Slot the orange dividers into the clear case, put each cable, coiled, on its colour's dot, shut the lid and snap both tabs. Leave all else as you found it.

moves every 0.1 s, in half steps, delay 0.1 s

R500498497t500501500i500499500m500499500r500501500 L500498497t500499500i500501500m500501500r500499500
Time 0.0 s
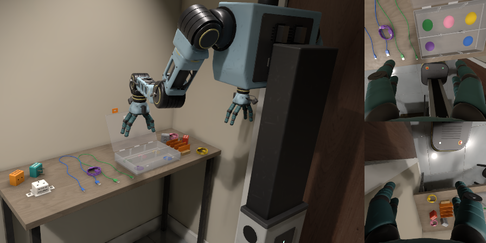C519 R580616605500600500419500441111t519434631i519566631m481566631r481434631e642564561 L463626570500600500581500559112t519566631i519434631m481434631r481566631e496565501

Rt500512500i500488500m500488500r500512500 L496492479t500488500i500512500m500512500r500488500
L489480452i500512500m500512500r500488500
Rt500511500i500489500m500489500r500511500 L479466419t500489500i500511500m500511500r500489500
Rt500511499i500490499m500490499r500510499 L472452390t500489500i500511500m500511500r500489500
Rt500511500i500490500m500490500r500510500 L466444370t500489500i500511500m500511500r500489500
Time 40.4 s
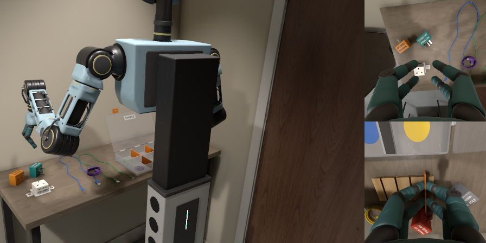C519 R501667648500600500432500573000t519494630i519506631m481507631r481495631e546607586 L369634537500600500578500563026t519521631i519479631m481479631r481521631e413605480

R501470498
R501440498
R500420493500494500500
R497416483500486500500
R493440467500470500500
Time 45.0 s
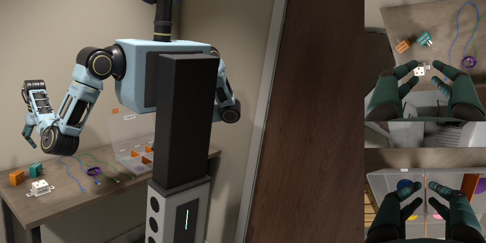C519 R490668601498600499429497430013t519485631i519514631m481515631r481486631e565599586 L369634537500600500578500563026t519521631i519479631m481479631r481521631e413605480

R501474498
R504448501e508494503
R514426507e519484508
R530418517
R553422532501500498500
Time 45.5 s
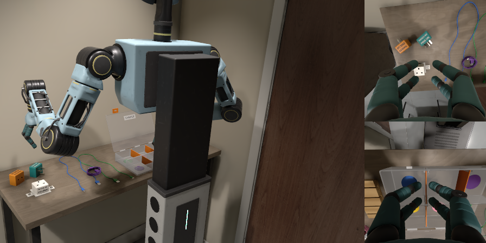C519 R491660601498600499429497430013t519486631i519514631m481515631r481485631e566598586 L369634537500600500578500563026t519521631i519479631m481479631r481521631e413605480

R569430545502500497500
R570446546
R559458538
R536474521
R518486509
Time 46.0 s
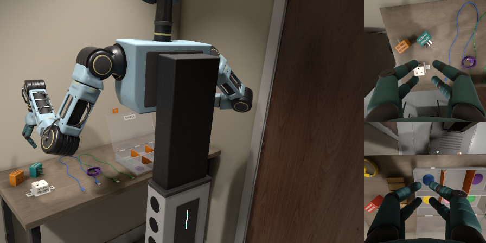C519 R504647610499600499429499430013t519486631i519514631m481515631r481485631e578585591 L369634537500600500578500563026t519521631i519479631m481479631r481521631e413605480

R506494502501500498500
hold
hold
R501500498
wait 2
R503502499
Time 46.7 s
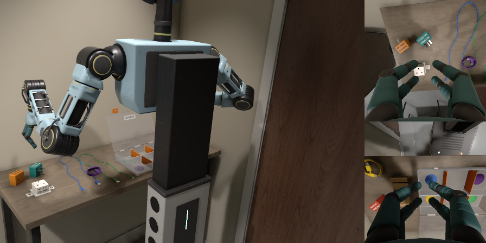C519 R505646611499600500429499430013t519486631i519514631m481515631r481485631e579585592 L369634537500600500578500563026t519521631i519479631m481479631r481521631e413605480

hold
hold
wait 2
Rt500492503i500508502m500507502r500493502
Rt500476505i500524505m500524505r500476505
Rt500461503i500541503m500541503r500459503
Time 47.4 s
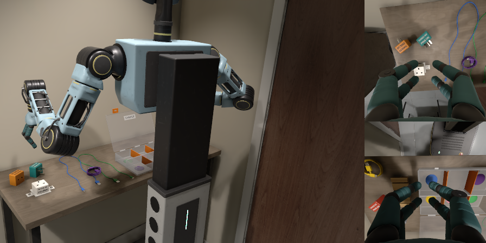C519 R505647611499600500429500430020t519481632i519518632m481518632r481482632e579585592 L369634537500600500578500563026t519521631i519479631m481479631r481521631e413605480

Rt500459498i500544498m500544498r500456498
Rt500471495m500532495r500468495
Rt500485496
hold
Ri500503499
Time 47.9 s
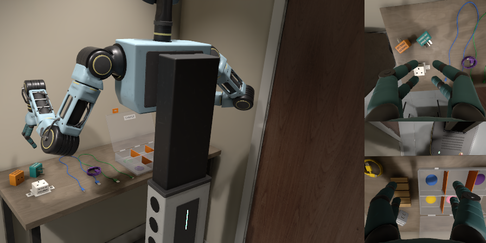C519 R505647611499600500429499430111t519436632i519563632m481563632r481437632e579585592 L369634537500600500578500563026t519521631i519479631m481479631r481521631e413605480

R504500501t500505500i500495500m500495500r500505500
R523502513t500512500i500489500m500489500r500512500e513486494
R549508532t500512500i500489500m500489500e528466494
R578514556500502500500t500511499i500490499m500490499r500511499e541450489
R600520573501504498500t500511499i500490499m500490499r500511499e546442485
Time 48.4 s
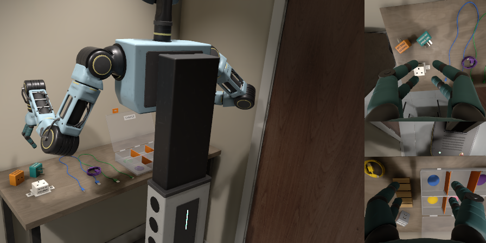C519 R509647614499600500429499430093t519446631i519555632m481555632r481445631e583580591 L369634537500600500578500563026t519521631i519479631m481479631r481521631e413605480

R613522583t500512494i500490498m500489498r500511496e540446479
R619522588501504498500t500514487i500488491m500488491r500512489e533456476
R619522588t500517483i500486486m500486486r500517483
R616520583501504498500t500513486i500484483m500484483r500515484
R598518569t500509490i500487486m500487486r500512488
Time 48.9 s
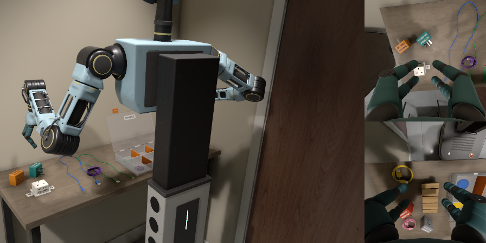C519 R532652631499600499427499431052t519469617i519537622m481537622r481465620e589572586 L369634537500600500578500563026t519521631i519479631m481479631r481521631e413605480

R575514554t500503496i500490490m500490490r500509492
R546508532t500502498i500497496m500497496r500503497
Rt500503499i500498498m500498498r500502498
Rt500501500
Rt500504498i500493497m500494497r500506497
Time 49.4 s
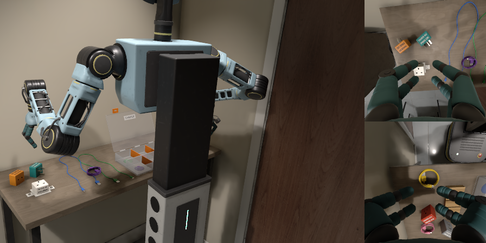C519 R545654640500600499426499432035t519475610i519526611m481526611r481475610e590571586 L369634537500600500578500563026t519521631i519479631m481479631r481521631e413605480

Rt500501499i500498499m500498499r500501499
Rt500505497i500493496m500493496r500507496
Rt500499500i500501500m500501500r500499500
Rr500498501
hold
R498498499
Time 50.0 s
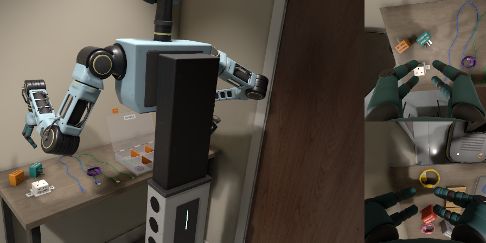C519 R545654640500600500426500432029t519477609i519522609m481523609r481478608e590571586 L369634537500600500578500563026t519521631i519479631m481479631r481521631e413605480

hold
hold
hold
R510524492500504500500
R520552484502508501500
R528578480502512501500
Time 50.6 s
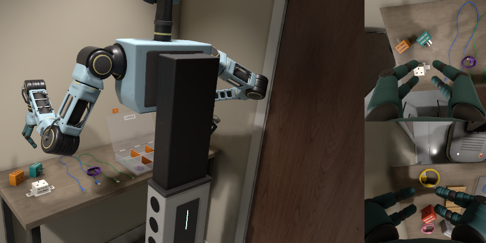C519 R545656640500600499426500433030t519477609i519523609m481523609r481476609e589571586 L369634537500600500578500563026t519521631i519479631m481479631r481521631e413605480

R530584476503512499500
R524574482
R516560487501506498500
R507548493
R503542495500502500500
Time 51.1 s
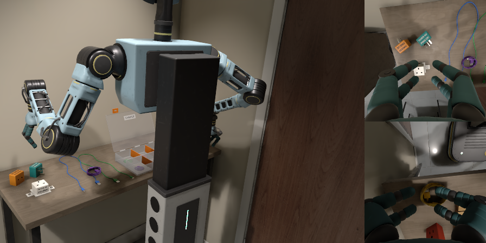C519 R550671637500600500422500438030t519476609i519523609m481523609r481476609e588576584 L369634537500600500578500563026t519521631i519479631m481479631r481521631e413605480

R499538497
R501536498
R501524498
R501512498
hold
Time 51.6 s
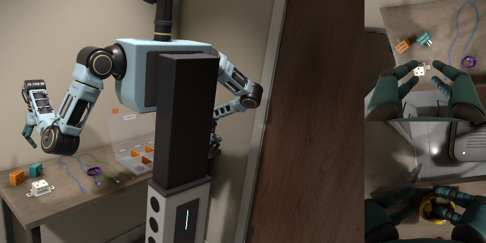C519 R550679637500600500421500438030t519477609i519523609m481523609r481476609e585580584 L369634537500600500578500563026t519521631i519479631m481479631r481521631e413605480

Rt500505500i500495500m500495500r500505500
hold
Rt500505500m500495500r500505500
Rt500505500i500495500m500495500r500505500
Rt500505500i500495500m500495500r500505500
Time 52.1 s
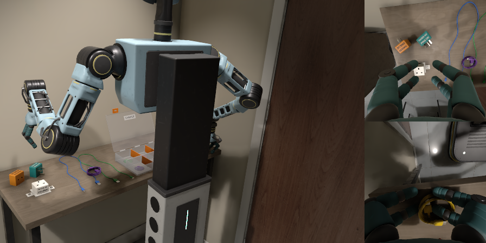C519 R550679637500600500421500438021t519482609i519519609m481519609r481481609e585580584 L369634537500600500578500563026t519521631i519479631m481479631r481521631e413605480

Rt500505500i500495500m500495500r500505500
Rt500505500i500495500m500495500r500505500
Rt500505500i500495500m500498500r500505500
Rt500505500i500495500m500501500r500499500
Rt500505500i500495500
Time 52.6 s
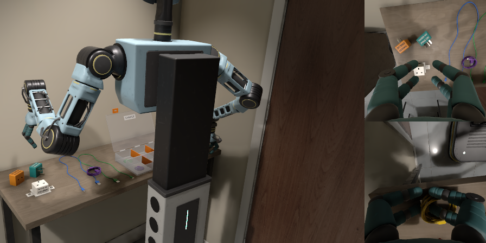C519 R550679637500600500421500438006t519490609i519512609m481514609r481486610e585580584 L369634537500600500578500563026t519521631i519479631m481479631r481521631e413605480

Rt500505500i500495500
Rt500505500i500495500
Rt500505500i500495500
Rt500505500i500495500
Ri500494499
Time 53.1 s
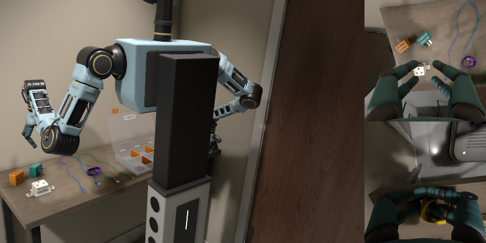C519 R550679637500600500421500438000t519495610i519507610m481515609r481484609e585580584 L369634537500600500578500563026t519521631i519479631m481479631r481521631e413605480

Rt500504499i500494499
Ri500493498
Rt500502498i500497498m500499500r500501500
R501504498t500505496i500494495m500495498r500505498
Rt500507494i500490492m500492495r500508495
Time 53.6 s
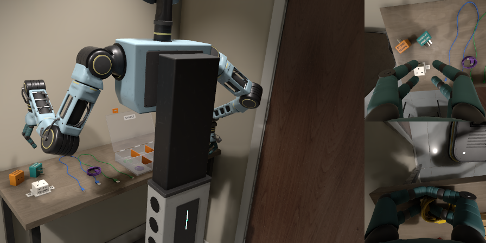C519 R550679637500600500421500438000t519496611i519507611m481515609r481485609e585580585 L369634537500600500578500563026t519521631i519479631m481479631r481521631e413605480

Rt500508494i500489492m500492495r500508495
Rt500505496i500493495m500497498r500503498
R501500498t500504497i500494496m500499500r500501500
R501488498
R501472498
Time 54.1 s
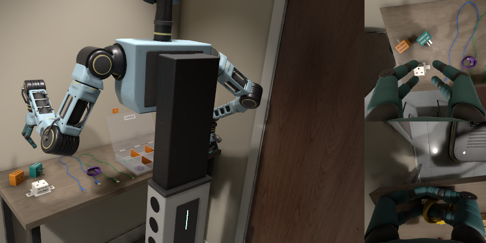C519 R550679637500600501421500438000t519496610i519507610m481511606r481489606e585580584 L369634537500600500578500563026t519521631i519479631m481479631r481521631e413605480

R500458500
R499448497t500505496i500492495r500501499
R499432497i500492494m500498499r500502499e521468490
R499414497t500506496i500491494r500502499e524466482
R499398497t500506495i500491493m500497498r500503498e518484462
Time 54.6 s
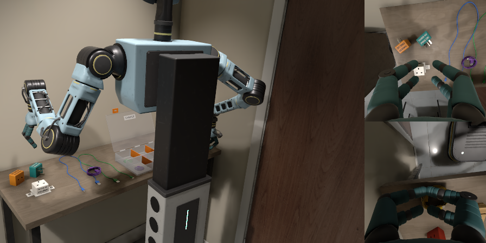C519 R550671637500600501421500438000t519496610i519507610m481511607r481489606e588575584 L369634537500600500578500563026t519521631i519479631m481479631r481521631e413605480

R499388497t500507495i500490493e507508442
R501382498t500503496i500491494m500499500r500501500e493530433
R504382498t500500498i500496497m500504503r500496503e483540441
R504394498r500496503e485530461
R501414498t500500498i500497497m500503502
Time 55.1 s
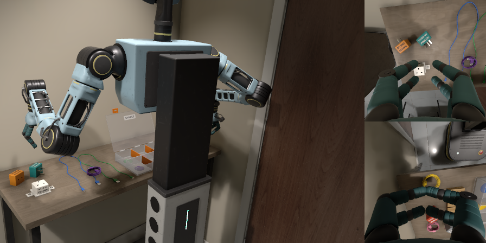C519 R550645637500600501421500438000t519495610i519507610m481510607r481490607e589578571 L369634537500600500578500563026t519521631i519479631m481479631r481521631e413605480

R501444498
hold
Ri500498498
Rt500501499
hold
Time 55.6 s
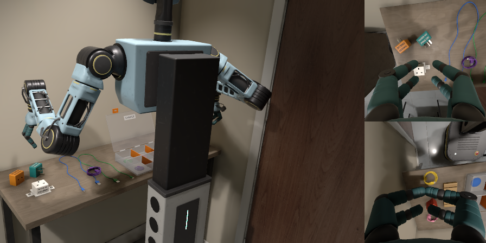C519 R550636637500600500421500438000t519494609i519506609m481511608r481488608e588578570 L369634537500600500578500563026t519521631i519479631m481479631r481521631e413605480

hold
R492528509500498500500t500499500i500500499m500502500r500499500
R485560519500496500500t500491501i500508501m500506501r500495501
R477590528500494500500t500483500i500517500m500510501r500490501
R475600531500492500500t500483500i500518500m500510501r500490501
R475596531502492501500
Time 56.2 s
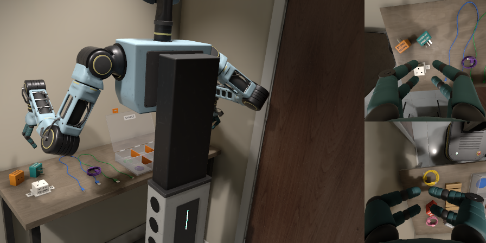C519 R547646640500600500423500437018t519482609i519516609m481518609r481482609e587579575 L369634537500600500578500563026t519521631i519479631m481479631r481521631e413605480

R480584527502492501500t500496500i500506500r500496500
R486556517
hold
Ri500499500
Rt500501500
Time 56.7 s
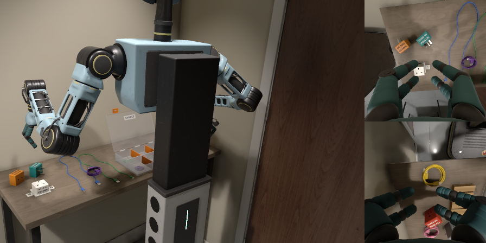C519 R544660645500600500425500434033t519475609i519525609m481523609r481477609e583584582 L369634537500600500578500563026t519521631i519479631m481479631r481521631e413605480

hold
Rt500501500i500499500
R501514498
R501540498
R502562497
R499572497
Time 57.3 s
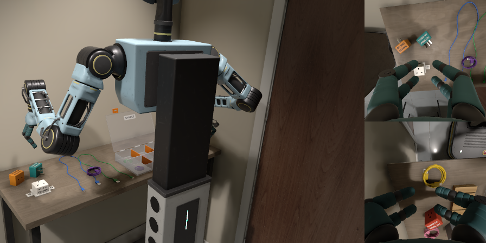C519 R544664644500600500425500434031t519476609i519524609m481523609r481476609e582585583 L369634537500600500578500563026t519521631i519479631m481479631r481521631e413605480

R502566497
R501554498
R501544498
R499540497
R499532497
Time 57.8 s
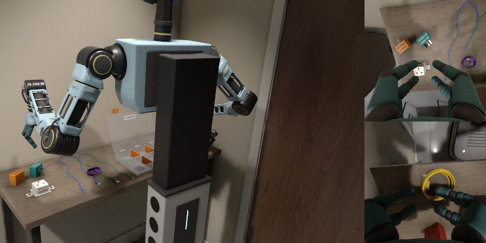C519 R544676644500600500425500434031t519476609i519524609m481523609r481476609e578589584 L369634537500600500578500563026t519521631i519479631m481479631r481521631e413605480

hold
R501508498
Rt500505500i500495500m500495500r500505500
hold
Rt500505500
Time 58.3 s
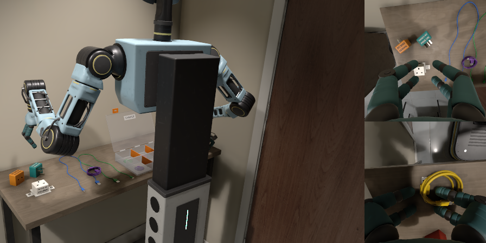C519 R544679644500600500425500434029t519477609i519523609m481522609r481477609e577590584 L369634537500600500578500563026t519521631i519479631m481479631r481521631e413605480

Rt500505500i500495500m500495500r500505500
Rt500504501i500496501m500496501r500504501
Rt500504501i500496501m500496501r500504501
Rt500504501i500496501m500496501r500504501
Rt500505500i500495500m500495500r500505500
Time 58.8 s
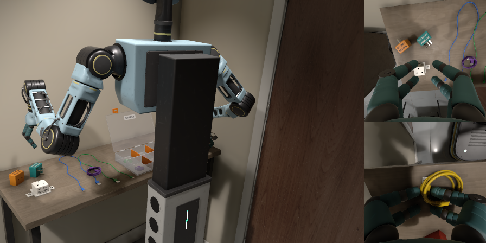C519 R544679644500600500425500434014t519485609i519515609m481515609r481485609e577590584 L369634537500600500578500563026t519521631i519479631m481479631r481521631e413605480

Rt500499500i500501500m500495500r500505500
Ri500501500m500495500r500505500
Rm500495500r500505500
Rm500495500r500505500
Rm500495501r500505501
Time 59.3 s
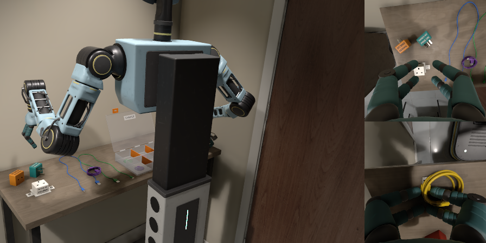C519 R544679644500600500425500434013t519486608i519515608m481508609r481491609e577590584 L369634537500600500578500563026t519521631i519479631m481479631r481521631e413605480

Rm500495501r500505501
Rt500501500i500498500m500499499r500501499
Rt500504498i500494497m500496496r500504496
Rt500506496i500490494m500492493r500508493
Rt500506496m500491493r500509493
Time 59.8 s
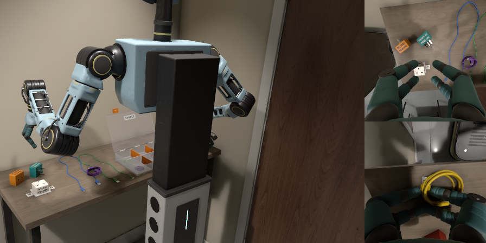C519 R544680644500600500425500434011t519486608i519514608m481506609r481494609e577590584 L369634537500600500578500563026t519521631i519479631m481479631r481521631e413605480

hold
hold
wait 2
R501492498e501502496
R501486498
R501480498
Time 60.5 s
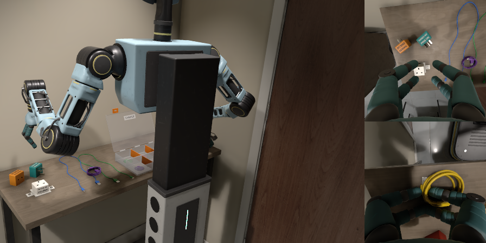C519 R544679644500600500425500434009t519487607i519513608m481505608r481494608e577590584 L369634537500600500578500563026t519521631i519479631m481479631r481521631e413605480

R501476498t500503499i500495498m500495497r500505497
R501472498t500501500i500498499m500497498r500503498
R501468498
R499460497
R501450498t500502500i500498499m500495497r500505497
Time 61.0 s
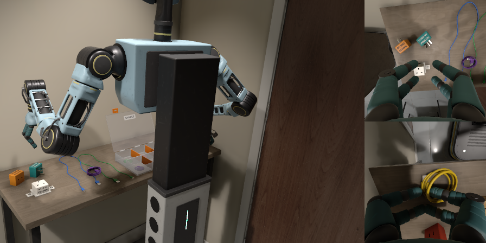C519 R544674644500600500425500434007t519488608i519512607m481506609r481494609e579588583 L369634537500600500578500563026t519521631i519479631m481479631r481521631e413605480

R499444497i500497499
R501446498t500503501i500497502m500495500r500505500
R499462497500498500500t500503501i500497502
Rt500504501i500497502m500495500r500505500
Rt500504501i500496501r500506498
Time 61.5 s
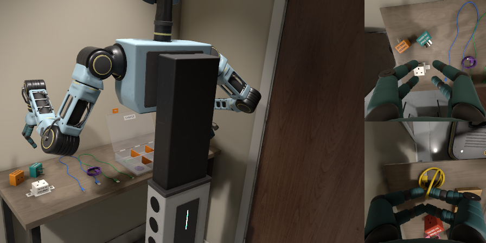C519 R544664644500600501426500433001t519492608i519508608m481506611r481494611e582585582 L369634537500600500578500563026t519521631i519479631m481479631r481521631e413605480

Rt500504501i500495501
Rt500505500i500495500
Rt500506499i500494499
Rt500502498i500497497m500495496r500505496
Rt500505496i500492494m500490493r500509493
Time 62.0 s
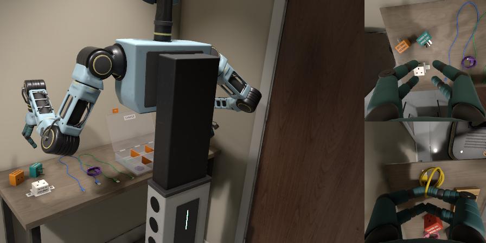C519 R544664644500600500426500433000t519495611i519507612m481506612r481494612e582584582 L369634537500600500578500563026t519521631i519479631m481479631r481521631e413605480

Rt500507493i500488490m500487489r500513489
Rt500508493i500488490m500486488r500514488
Rr500514489
Rm500487489
hold
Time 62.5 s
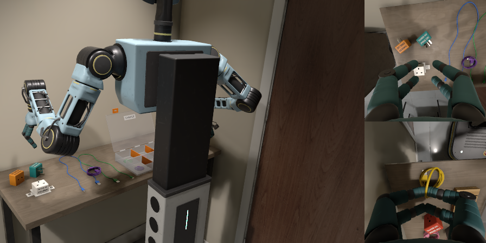C519 R544664644500600500426500433000t519495609i519506610m481505611r481495611e582584582 L369634537500600500578500563026t519521631i519479631m481479631r481521631e413605480

hold
R501522498
R503544499
R502562501
R502562501t500507495r500513490
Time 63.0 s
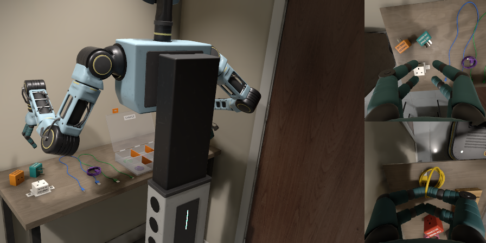C519 R544667644500600500426500433000t519495609i519506610m481505611r481495611e581585583 L369634537500600500578500563026t519521631i519479631m481479631r481521631e413605480

R500544500t500500497i500496495m500494493r500506493
Rt500489499i500509498m500509497r500492497
Rt500483500i500518500m500519498r500482498
Rt500484501i500518501m500518499r500482499
Rt500489501m500513500
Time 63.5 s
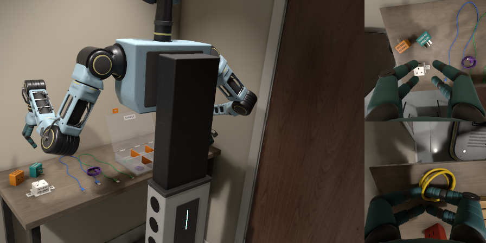C519 R544675645500600500426500433017t519483609i519516609m481515609r481485609e578588584 L369634537500600500578500563026t519521631i519479631m481479631r481521631e413605480

hold
Rr500497500
R501500498
R501508498
R501518498
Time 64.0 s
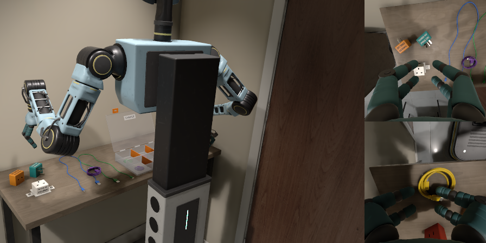C519 R544675645500600500426500433033t519475609i519525610m481524609r481475609e578588584 L369634537500600500578500563026t519521631i519479631m481479631r481521631e413605480

R501526498
R501528498
R499520497
hold
hold
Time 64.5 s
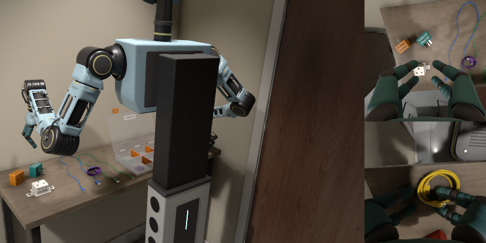C519 R544679645500600500426500433033t519475609i519524609m481524609r481475609e577590584 L369634537500600500578500563026t519521631i519479631m481479631r481521631e413605480

Rm500501501
hold
Rr500500501
R501506498t500505501i500495501m500495501r500505501
R501504498t500505500r500505500
R501502498t500505500r500505500
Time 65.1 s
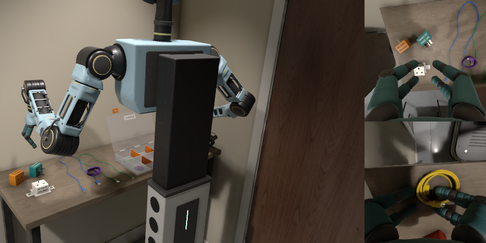C519 R544679645500600501426501433028t519478609i519522609m481522609r481477609e577590584 L369634536500600500578500563026t519521631i519479631m481479631r481521631e413605480

Rt500505500i500495500m500495500r500505500
R503502499t500505500i500495500m500495500r500505500
Rt500505500i500495500m500495500r500505500
R503500499t500505500i500496500m500495500r500505500
R501498498t500505501i500496501m500495501r500505501
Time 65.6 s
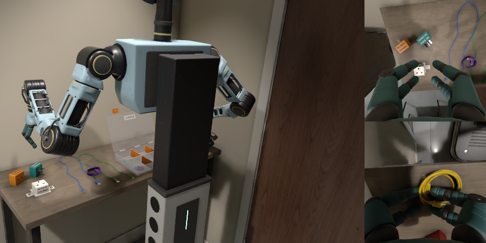C519 R544679645500600500426500433013t519486609i519515609m481515609r481485609e577590584 L369634537500600500578500563026t519521631i519479631m481479631r481521631e413605480

R501496498t500499500i500501500m500495500r500505500
R501494498i500501500m500495500r500505500
R501494498m500495500r500505500
R501492498m500495500r500505500
R499492497m500495500r500505500
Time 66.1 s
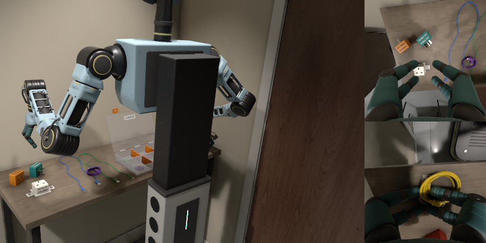C519 R544679645500600500426500433015t519485609i519516609m481509609r481491609e577590584 L369634537500600500578500563026t519521631i519479631m481479631r481521631e413605480

R499492497m500495500r500505500
R501492498m500494499r500505500
R501494498m500494499r500506499
R501494498t500501500i500498499m500496497r500503497
R501494498t500505498i500493496m500492493r500508493
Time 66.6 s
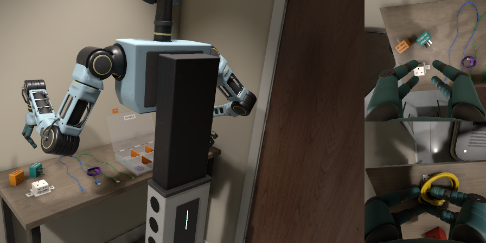C519 R544677645500600500426500433015t519485609i519516609m481506612r481494611e578589584 L369634537500600500578500563026t519521631i519479631m481479631r481521631e413605480

R501492498t500507496i500488493m500488489r500512489
R501490498t500507495i500489493m500486488r500513489
R499490497t500505496i500492495r500514489
R501488498
R501490498t500504498
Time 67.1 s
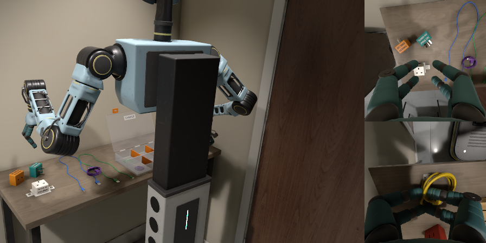C519 R544676644500600500426500433002t519490606i519508605m481505610r481495610e579588584 L369634537500600500578500563026t519521631i519479631m481479631r481521631e413605480

hold
hold
Ri500494496
hold
hold
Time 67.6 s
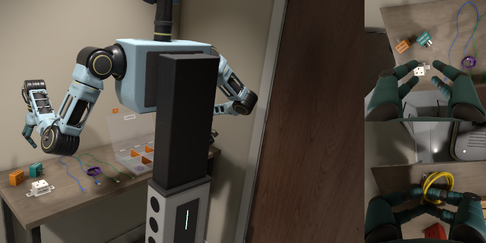C519 R545675645500600500426500433002t519490606i519508605m481505610r481495610e579588584 L369634537500600500578500563026t519521631i519479631m481479631r481521631e413605480

R498482499
R498466499
R501446498
R502432497e520480492
R501418498
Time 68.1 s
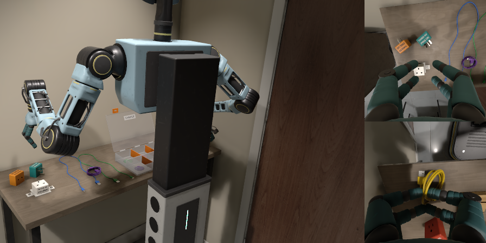C519 R544668645500600501426500433002t519490606i519508605m481505610r481495610e582585583 L369634537500600500578500563026t519521631i519479631m481479631r481521631e413605480

R499412497
R499412497
R499422497
R501446498
hold
